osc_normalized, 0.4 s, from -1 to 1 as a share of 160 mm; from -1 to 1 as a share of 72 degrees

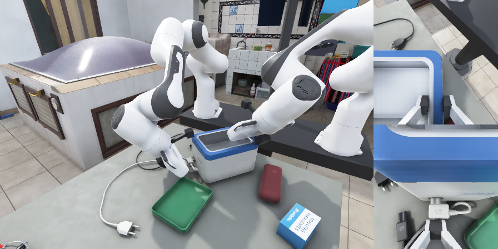R 647 -135 40, -53 39 -75, 59 81 0, 0. L 484 37 119, -35 -49 -80, -81 59 0, 20. Camera 1096 179 475, -74 -49 -46, -55 84 -1

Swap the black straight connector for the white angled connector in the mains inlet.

[-0.066, 0.048, 0.000, 0.000, 0.000, 0.000, 0.99, 0.000, 0.000, 0.000, 0.000, 0.000, 0.000, 0.99]
